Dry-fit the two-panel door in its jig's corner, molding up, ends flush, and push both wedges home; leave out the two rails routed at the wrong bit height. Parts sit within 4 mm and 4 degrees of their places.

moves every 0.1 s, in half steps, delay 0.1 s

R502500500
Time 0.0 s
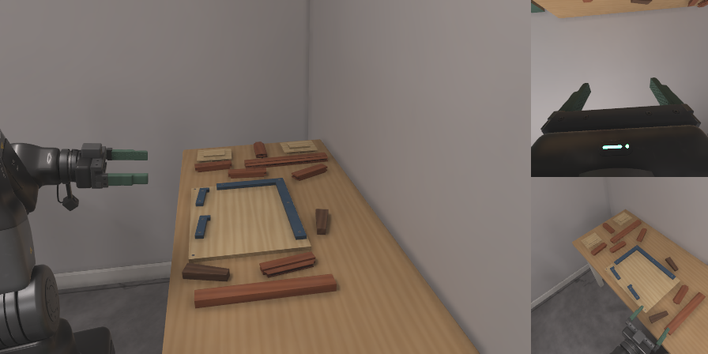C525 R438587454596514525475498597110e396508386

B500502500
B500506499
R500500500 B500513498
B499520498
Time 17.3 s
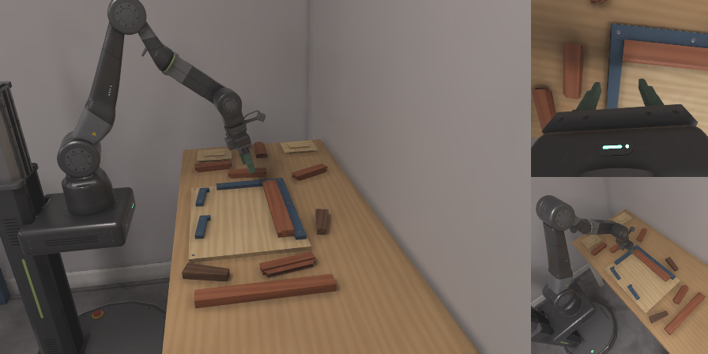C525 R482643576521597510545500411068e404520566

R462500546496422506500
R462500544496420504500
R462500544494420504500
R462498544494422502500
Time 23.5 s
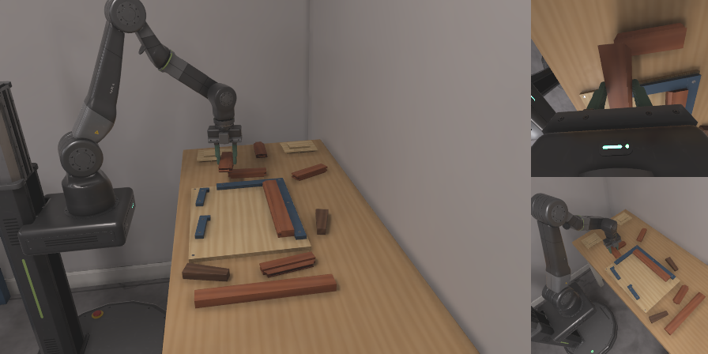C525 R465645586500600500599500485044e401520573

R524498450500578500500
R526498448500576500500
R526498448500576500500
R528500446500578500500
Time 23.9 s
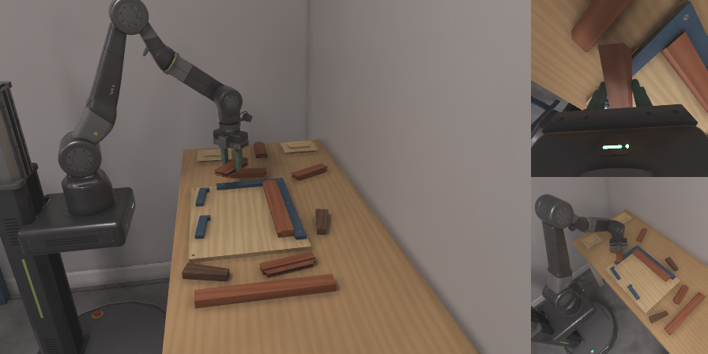C525 R472645573499600500569501428044e405521568

R528504444500576500500
R526514446500572500500
R524522452498566498500
R514528472498550498500
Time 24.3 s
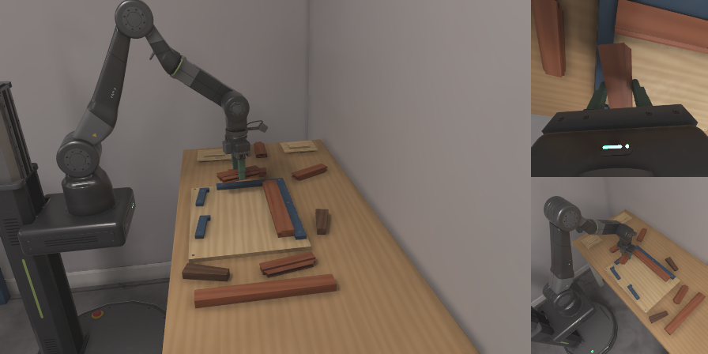C525 R477648563500600500528500404044e411524564

R504524490500532500500
R498514498500516500500
hold
hold
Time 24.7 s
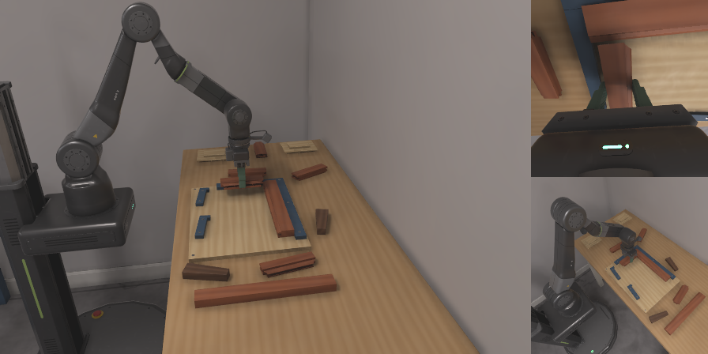C525 R478652562500600500513500401044e414525564

hold
hold
hold
R496498502
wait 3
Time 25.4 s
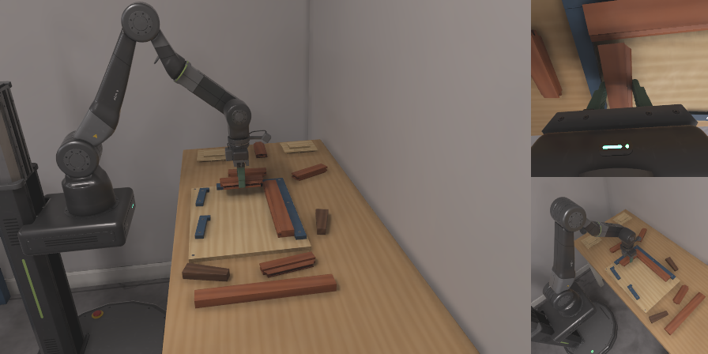C525 R477652562500600500513500401044e414525564

R498506500
R496516502
R496526502
R498530502
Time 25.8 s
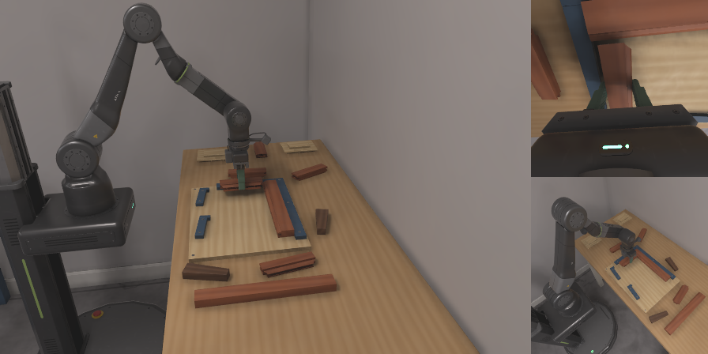C525 R477656563500600500513500401044e416527565

R498526500
R500516500
R500508498
R502504500
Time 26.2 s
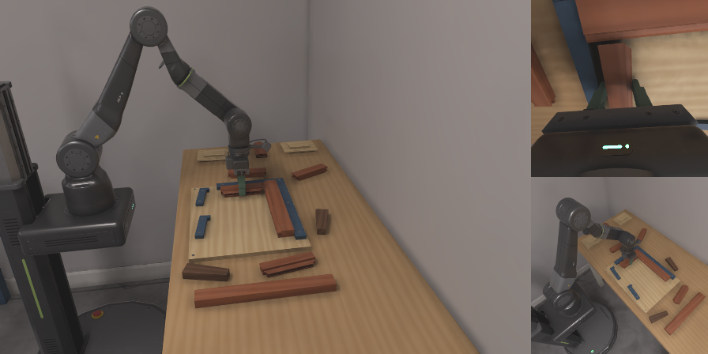C525 R477659563500600500513500401044e419529565

R508500500
R514500502
R514500502
R510500502
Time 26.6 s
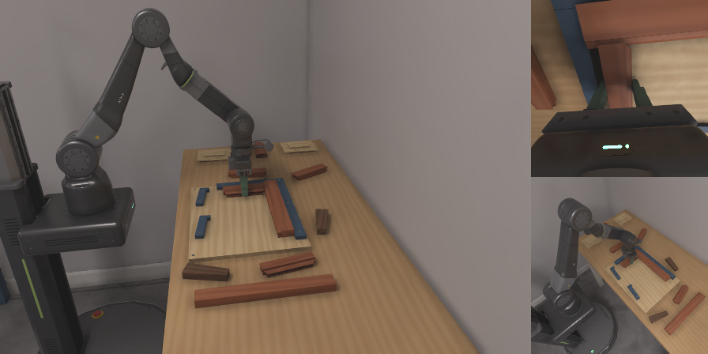C525 R480659563500600500513500401044e420530565

R506500500
R502500500
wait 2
R500500500500500500510
R500500500500500500508
hold
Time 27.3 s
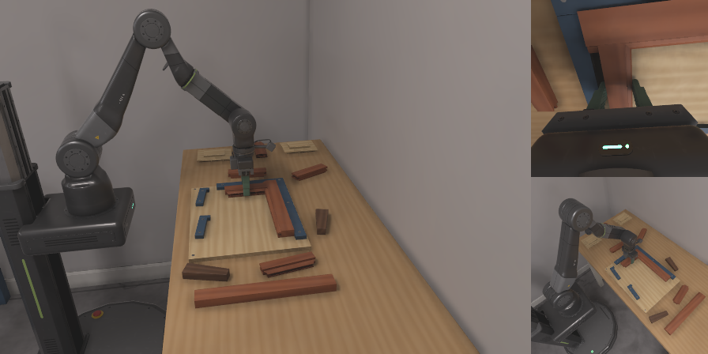C525 R480659563500600500513500401044e421530566

hold
hold
hold
hold
hold
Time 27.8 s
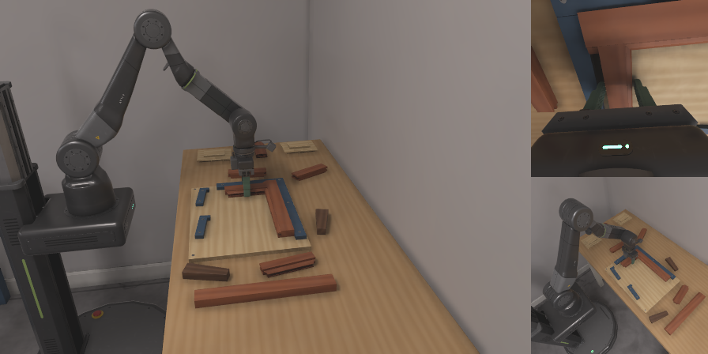C525 R481660563500600500513500401052e421530566

R498476500
R496452504500500498531
R486436526
R472434552502502496500
R460454576502502492500
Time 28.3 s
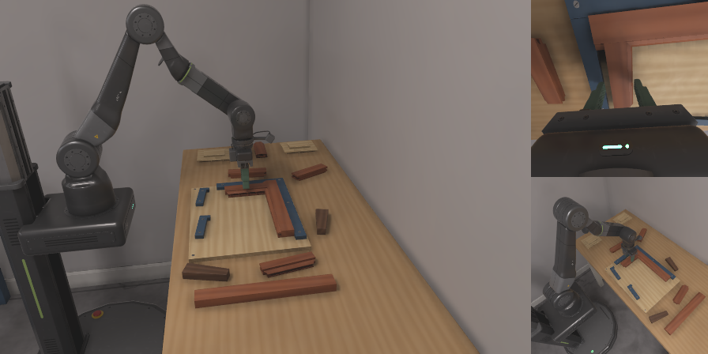C525 R478647569502600501513500401066e411524566

R455478590502502490500
R453494596502500492500
R451498596502500492500
R451500598502502490500
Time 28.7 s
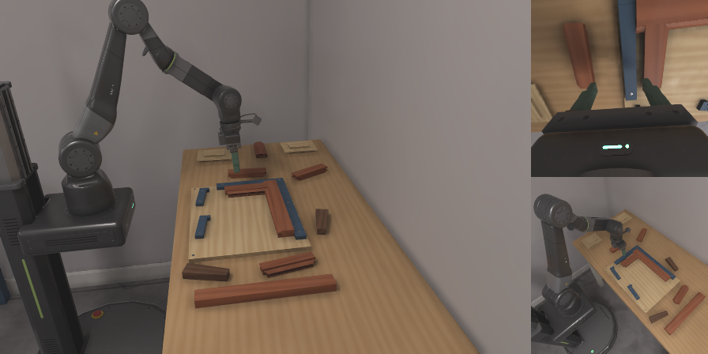C525 R470645587507600501512500401083e401520574

R451498598502502488500
R451498596502500490500
R451498596502500490500
R453498596502502490500
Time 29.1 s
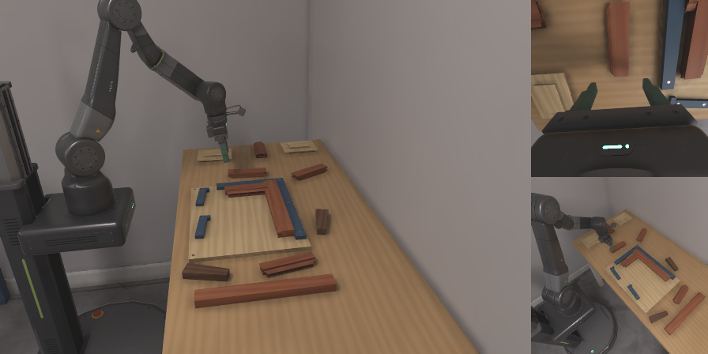C525 R460645609516599501511500401083e393519582

R451500596502502490500
R451500596504502490500
R451500596504500490500
R453502594502500490500
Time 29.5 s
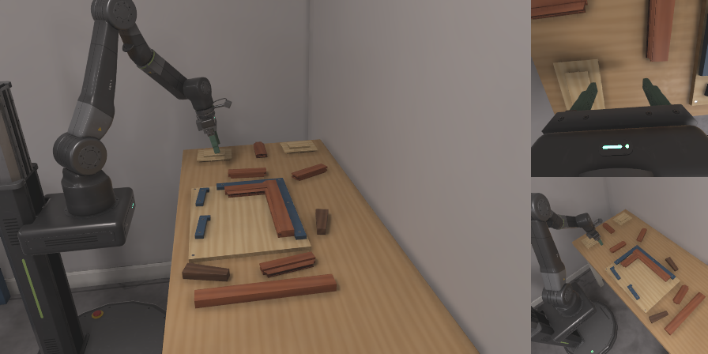C525 R449645631524597502510500400083e386521591

R459508590502502492500
R472524572502502494500
R488538548502500494500
R502538524
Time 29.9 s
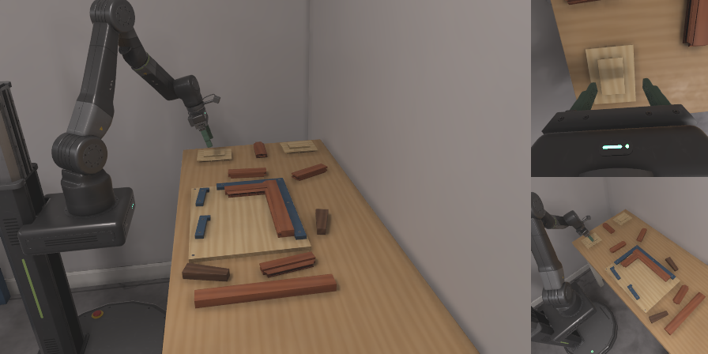C525 R442649649529596502509499400083e384526602

R506528506
R504514498
hold
R500498496500500498500
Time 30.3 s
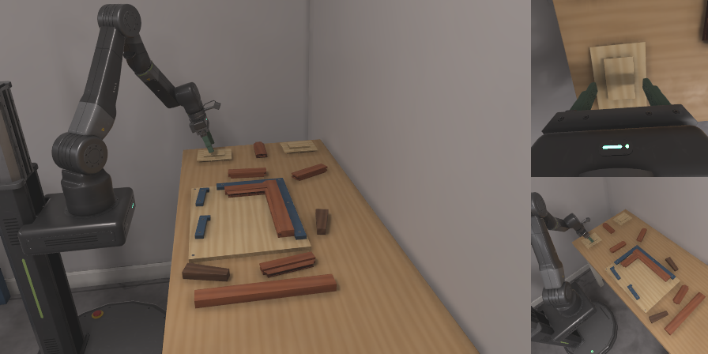C525 R443654651530595503509500400083e386528605

hold
hold
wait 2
R500498498
R502498498
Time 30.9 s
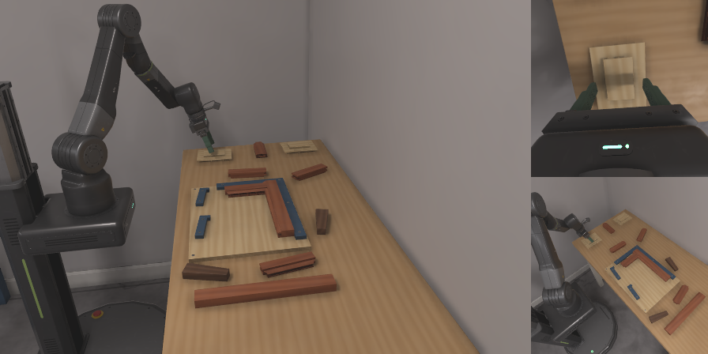C525 R443654651531595503509500400083e386528605

hold
hold
hold
R504514498
R508526498
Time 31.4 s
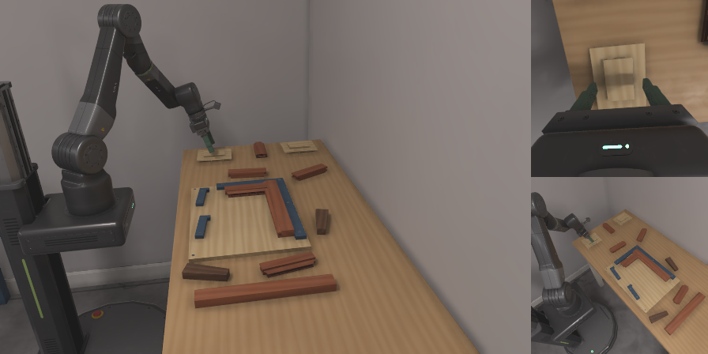C525 R444655651531595503509500400083e386528606

R508526498
R504518498
hold
hold
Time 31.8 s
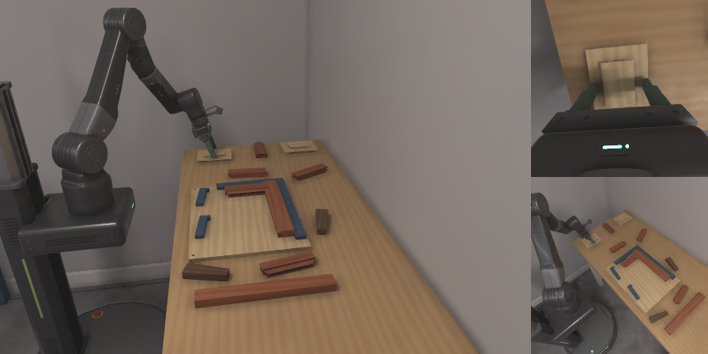C525 R445659651531595503509500400083e389531609

hold
R500500498500500500460
R500500500500500500460
R500500500500500500460
R498498498500500500473
